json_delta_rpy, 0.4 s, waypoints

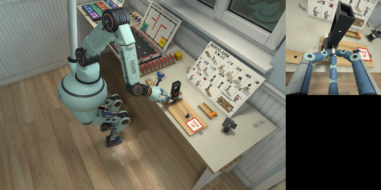R 324 -382 845, 82 -6 -56, -17 -97 -15, 8, tips 0 -16 146, 13 8 147, -5 3 142. Base. Camera -144 -1023 1734, 28 60 -75, 91 -41 2

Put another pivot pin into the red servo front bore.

{"arm": {"position": {"x": 4.9, "y": 0.6, "z": -0.2}, "rotation": {"roll": 0.2, "pitch": 1.0, "yaw": 0.5}, "grip": 0.00, "thumb": {"thumb_x": 0.0, "thumb_y": 6.2, "thumb_z": -2.6}, "index": {"index_x": -5.3, "index_y": -8.4, "index_z": -3.7}, "middle": {"middle_x": 0.2, "middle_y": -0.2, "middle_z": -0.3}}}
